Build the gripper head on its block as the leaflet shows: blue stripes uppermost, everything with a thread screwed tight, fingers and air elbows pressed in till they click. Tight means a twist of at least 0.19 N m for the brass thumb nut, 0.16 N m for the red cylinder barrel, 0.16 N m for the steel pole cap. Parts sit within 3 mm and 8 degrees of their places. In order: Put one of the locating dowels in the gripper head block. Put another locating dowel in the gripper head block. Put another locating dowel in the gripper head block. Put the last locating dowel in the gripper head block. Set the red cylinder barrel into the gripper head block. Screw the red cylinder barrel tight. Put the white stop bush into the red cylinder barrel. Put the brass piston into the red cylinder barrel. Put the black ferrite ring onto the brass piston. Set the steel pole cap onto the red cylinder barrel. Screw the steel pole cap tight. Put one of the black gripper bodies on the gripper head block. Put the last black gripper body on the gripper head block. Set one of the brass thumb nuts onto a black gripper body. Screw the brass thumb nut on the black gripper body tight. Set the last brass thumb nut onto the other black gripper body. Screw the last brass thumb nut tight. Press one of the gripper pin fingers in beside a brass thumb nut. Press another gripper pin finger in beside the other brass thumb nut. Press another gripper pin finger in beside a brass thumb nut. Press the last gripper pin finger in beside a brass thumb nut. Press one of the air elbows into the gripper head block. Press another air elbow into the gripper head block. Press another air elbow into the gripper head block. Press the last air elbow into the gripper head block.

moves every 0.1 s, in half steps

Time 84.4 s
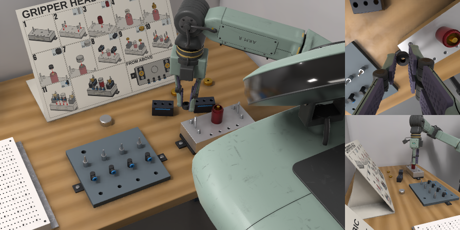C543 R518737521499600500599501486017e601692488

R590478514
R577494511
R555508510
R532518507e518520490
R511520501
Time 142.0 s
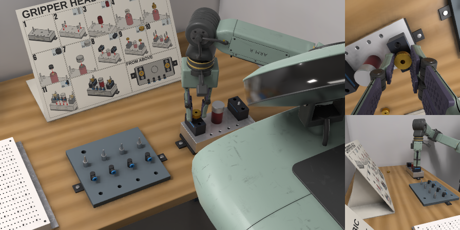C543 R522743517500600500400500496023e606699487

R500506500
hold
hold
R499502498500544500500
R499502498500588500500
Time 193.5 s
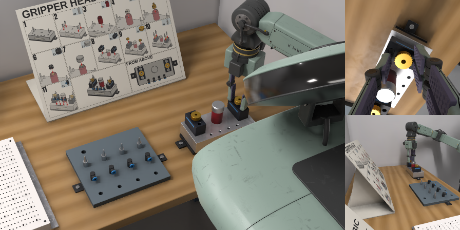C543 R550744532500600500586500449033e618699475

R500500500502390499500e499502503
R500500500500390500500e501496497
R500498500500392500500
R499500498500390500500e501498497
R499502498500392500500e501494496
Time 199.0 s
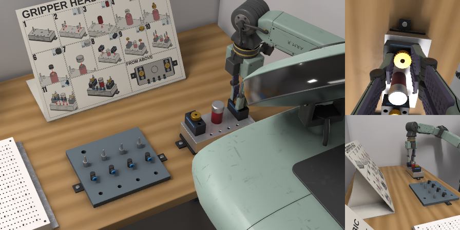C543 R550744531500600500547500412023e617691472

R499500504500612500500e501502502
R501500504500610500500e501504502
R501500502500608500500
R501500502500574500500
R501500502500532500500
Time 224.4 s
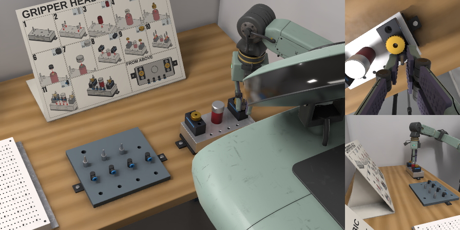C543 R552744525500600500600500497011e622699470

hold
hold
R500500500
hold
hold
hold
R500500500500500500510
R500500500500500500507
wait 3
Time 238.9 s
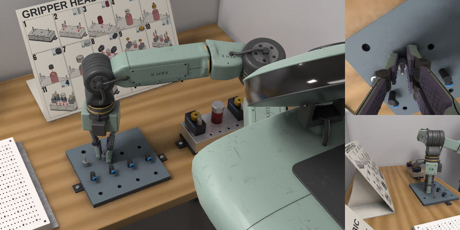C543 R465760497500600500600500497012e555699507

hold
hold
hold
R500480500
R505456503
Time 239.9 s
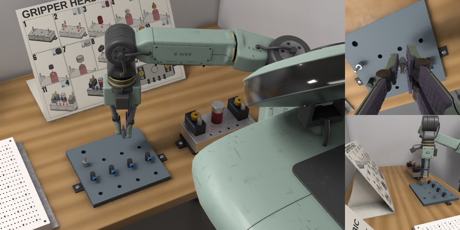C543 R480744504499600500599501512011e570695504

R597476547499464498500e581514479
R596478545499462498500e578516475
R597478547499462498500e575500466
R599478548499460498500e575488458
R599476547500460500500e568490458
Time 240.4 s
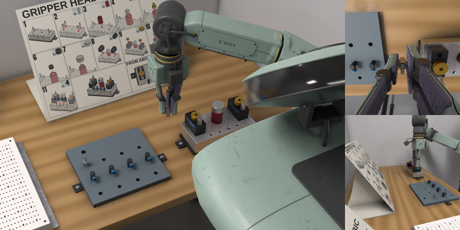C543 R506738517500600500589500545011e592697496

R596476545500460500500e561484456
R597478549502462499500e554490458
R597478549501464497500e548488458
R594480546499466498500e541486458
R596488545499466498500e537498465
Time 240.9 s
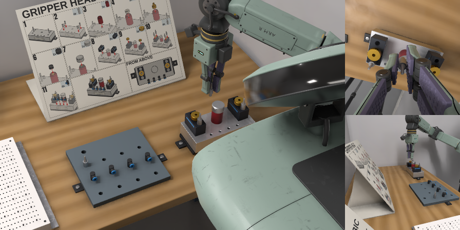C543 R532731530500600499568501573011e606694484

R592502545502470499500e535512472
R560528531502482499500e526502475
R530548516e517500482
R510546505e512506490
R503532501
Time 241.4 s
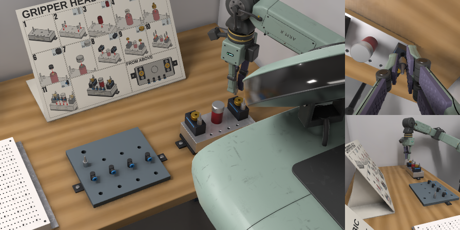C543 R546739537500600500557500582011e613695479

R499518498
hold
hold
hold
R501500502
R501502502
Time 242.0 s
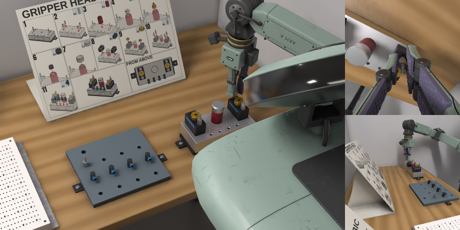C543 R546741537500600500557500582011e613696479

R500506500
R500508500
R500510500
R500512500
R500508500
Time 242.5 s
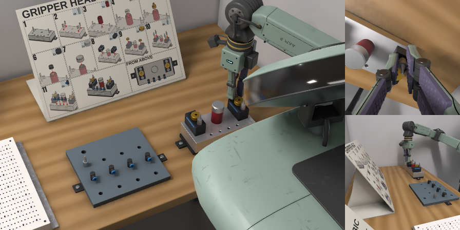C543 R546743537500600500557500582011e614698479

R500504500
hold
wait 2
R500504500
R500508500
R500510500
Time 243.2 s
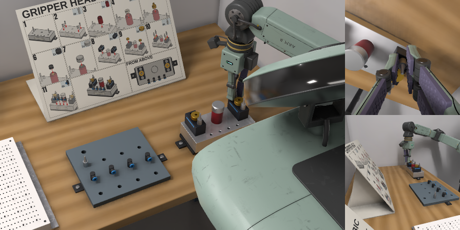C543 R546744537500600500557500582011e614698479

R500514500
R500516500
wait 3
R500510500
R500504500
R500500500
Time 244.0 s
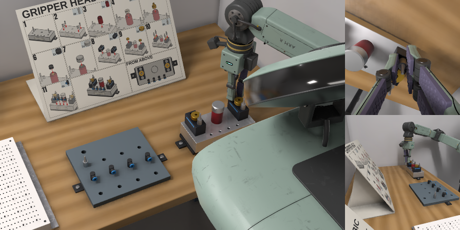C543 R546744537500600500557500582011e614698479

R500498500
R500496500
hold
hold
R500500500
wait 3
R500500500500500500510
R500500500500500500507
hold
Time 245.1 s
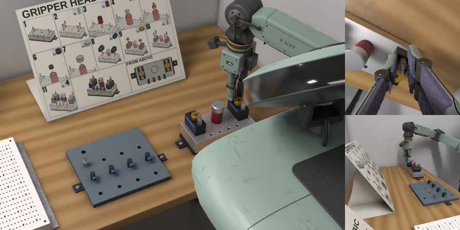C543 R546744537500600500557500582017e614698479

hold
R500492500
R500470500
R497446499
R490422495
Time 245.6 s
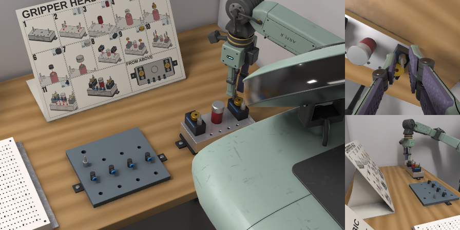C543 R546738537500600500557500582018e613695479

R470418484500498500500
R437448467500492500500
R413480456500486500505
R403504451500484500500
R400516448498482501500
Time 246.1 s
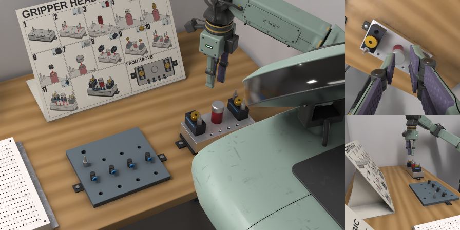C543 R529727528500600501550499587023e604687483

R400522450498480501500
R401522452500480500500
R403520451500480500500
R402522449498478501500
R402522449499478503500
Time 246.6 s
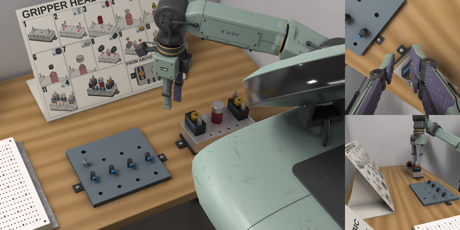C543 R502733514501600500532500595023e588686493

R405522450501480502500
R405520450501480502500e420512538
R402522449501478502500e411534545
R403522453500480500500e407532538
R403522451498482501500e405514524
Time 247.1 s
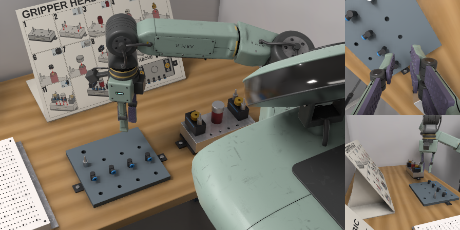C543 R476738500501600500514500599023e565690503

R405522450499482503500
R415528456501484502500
R435540468501488502500
R460544481501494502500
R482538491
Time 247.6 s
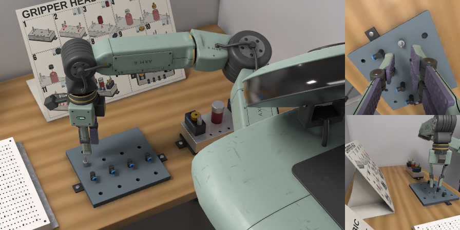C543 R457747490501600500501500600023e545693505

R497524499
R503512501
hold
R500500500500498500500
hold
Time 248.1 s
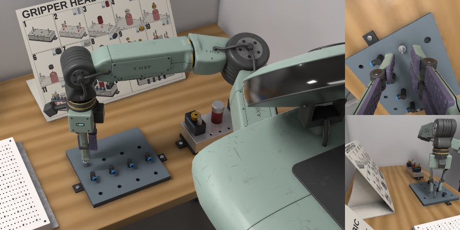C543 R456751490500600500501500600023e545694506

hold
R500512500
R500526500
R500536500
R500536500
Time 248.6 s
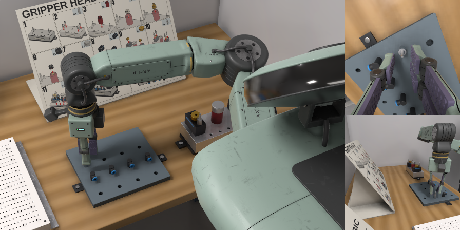C543 R456756490500600500500500600023e545697507

R500528500
R500520500
R500510500
hold
hold
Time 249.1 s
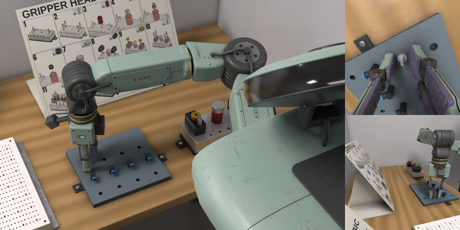C543 R456760490500600500500500600023e545699507

R500500500500500500477
hold
hold
hold
hold
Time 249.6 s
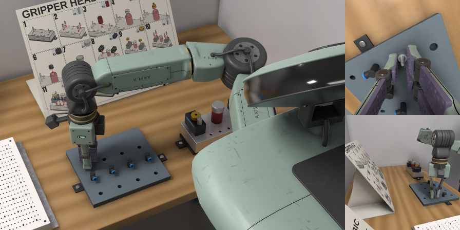C543 R456760490500600500500500600011e545699507

hold
hold
hold
R500480500
R504460501500498500500
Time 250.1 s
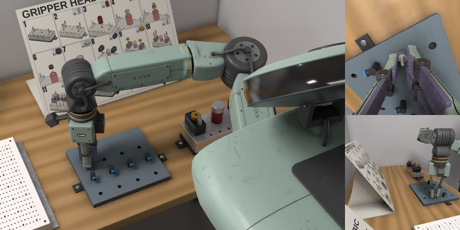C543 R456758490500600500500500600011e545698507

R523448512500488500500
R543448522500476500500
R558456530500464500500
R568466535500454500500
R573472538499448498500
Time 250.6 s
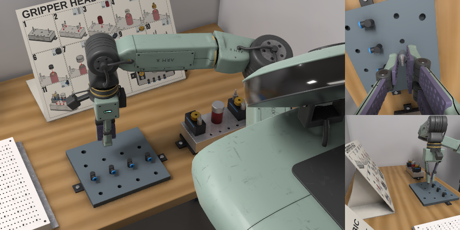C543 R470746497499600500470499595011e558696506

R575476537499444498500
R573478538499440498500
R572478536499440498500e563506487
R573476538499438498500e565492480
R573476538500438500500e562492476
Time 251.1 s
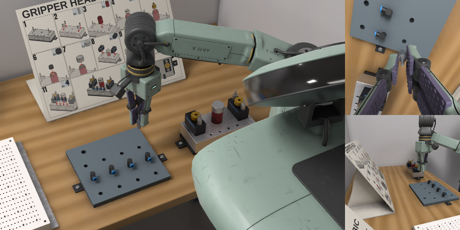C543 R490739507499600500424500565011e576698503

R570478537500440500500e560484471
R573476538502440499500e558490471
R572476536501442497500e553484469
R573480538499444498500e551490469
R575484537500448500500e549498470
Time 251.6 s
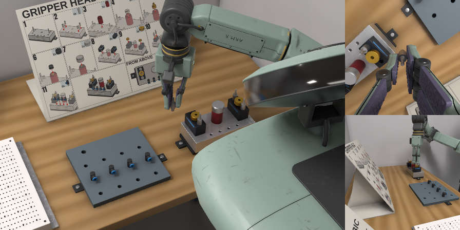C543 R509733518500600500401500516011e592695495

R570492537500456500500e547496469
R553516527501472497500e536500476
R530538516501486497500e524514488
R513540507
R503528501500498500500
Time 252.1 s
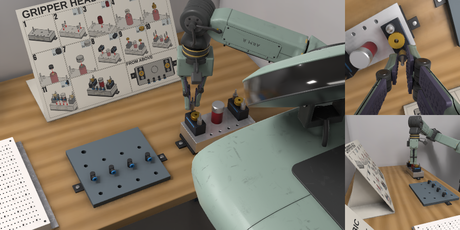C543 R519739523500600500400500498011e601698490

R500514500
hold
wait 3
R500502500
R500504500
R500508500
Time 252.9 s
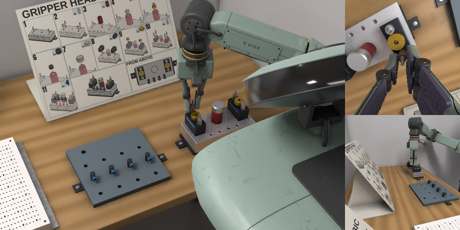C543 R519741523500600500400500497011e601699490

R500508500
R500508500
R500508500
R500508500
R500506500
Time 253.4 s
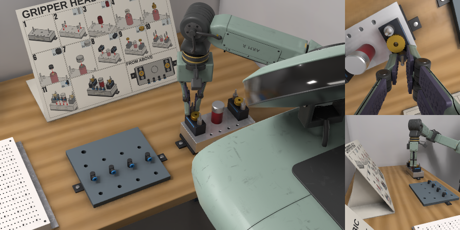C543 R519743523500600500400500497011e602700490

hold
hold
hold
R500504500
R500508500
R500510500
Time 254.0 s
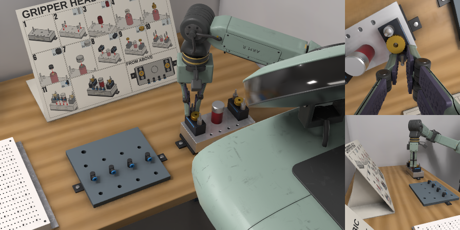C543 R519744523500600500400500497011e602700491

R500512500
R500514500
R500516500
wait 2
R500510500
R500504500
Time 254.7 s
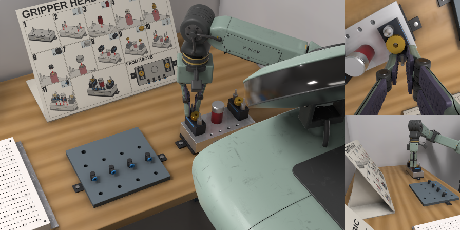C543 R519744523500600500400500497011e602701491

R500500500
R500496500
hold
hold
R500500500
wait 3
R500500500500500500510
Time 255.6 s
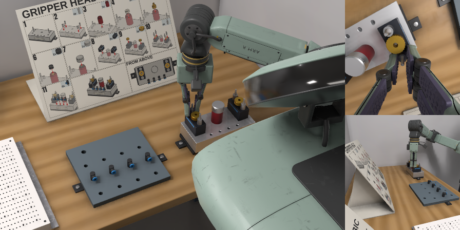C543 R519744523500600500400500497011e602701491

R500500500500500500507
hold
hold
R500492500
R500470500
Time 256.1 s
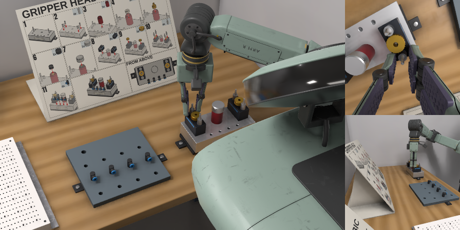C543 R519743523500600500400500497018e602700491

R497446497
R491422490
R478428476500496500500
R455478451500486500500
R435524432500474500505
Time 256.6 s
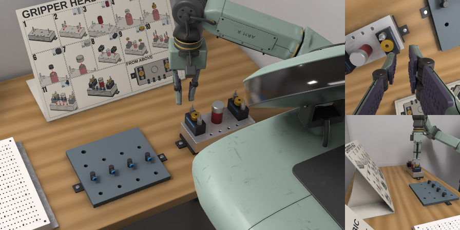C543 R512730515500600501400500490018e597693491

R432550429500468500500
R434558431498464501500
R437562432498464501500
R443560440500468500500
R455558451500472500500e461516523
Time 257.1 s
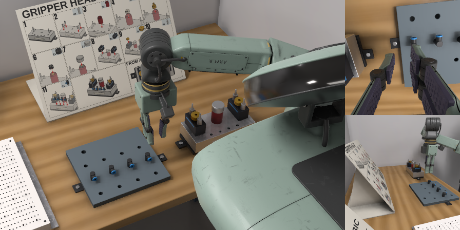C543 R496746497500600501408501460023e586698499

R468552466498478501500
R486540483
R497526497
hold
R500502500
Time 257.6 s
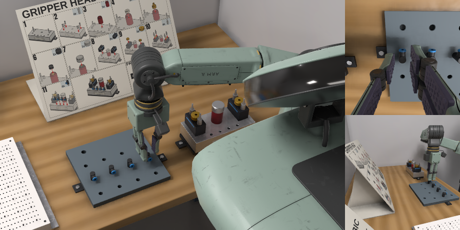C543 R493754494500600500411500454023e582702502

hold
hold
R501516502
R501530502
R502530499
R502522499
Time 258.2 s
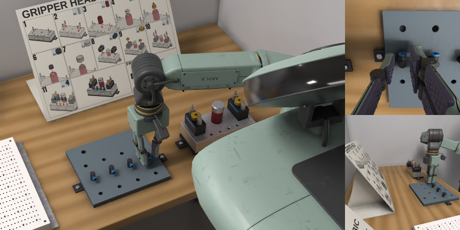C543 R493758494500600500411500454023e583704502

hold
R500504500
hold
R500500500500498500477
hold
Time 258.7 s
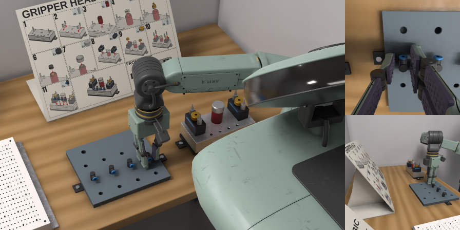C543 R493760494500600500412500453020e583705502

hold
hold
hold
hold
hold
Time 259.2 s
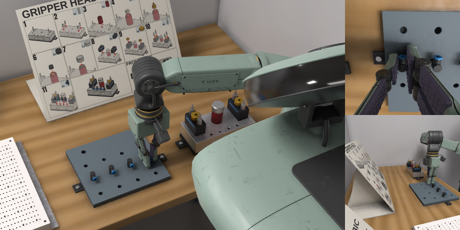C543 R493760494500600500412500453011e583705502

hold
R500478500
R500452500
R500424500
R505404503
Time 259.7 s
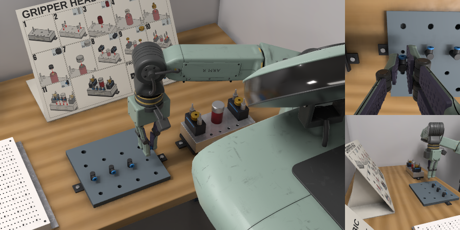C543 R493748494500600500412500453011e583700501

R533408513
R563424526500502500500
R585446536e571490459
R597462541e583480443
R603472541e581486439
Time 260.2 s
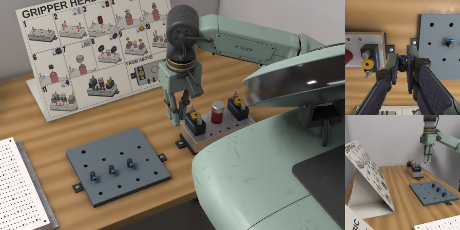C543 R513731503499600500411499454011e597694492

R606476544e576486434
R604480545e567486433
R604482543e559498440
R604490543e552498440
R601506542e547498441
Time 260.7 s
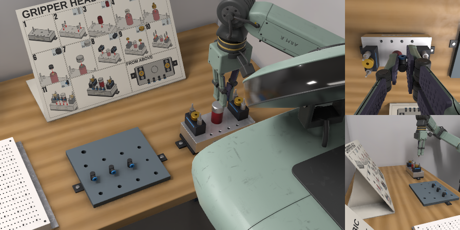C543 R541727515499600500411499454011e615693475

R580540534e539518458
R549574522e533540477
R522586510
R505576503
R500554500
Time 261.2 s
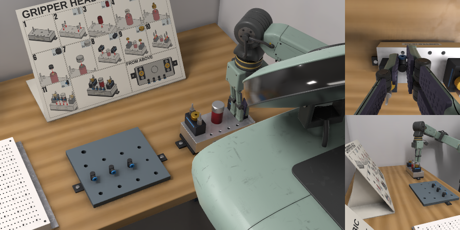C543 R550745519500600500411500454011e623701469

R500536500
R499516498
hold
R500500500
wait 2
R498502501
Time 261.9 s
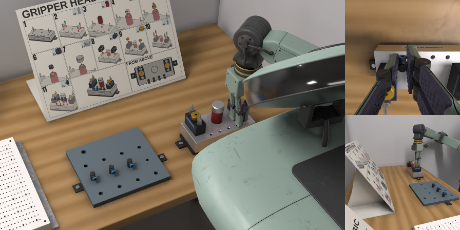C543 R550748519500600500411500454011e623704469

hold
R500506500
R500508500
R500510500
R500508500
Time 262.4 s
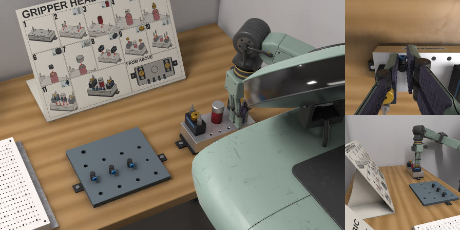C543 R550750519500600500411500454011e623705469

R500508500
R500510500
hold
hold
hold
R500504500
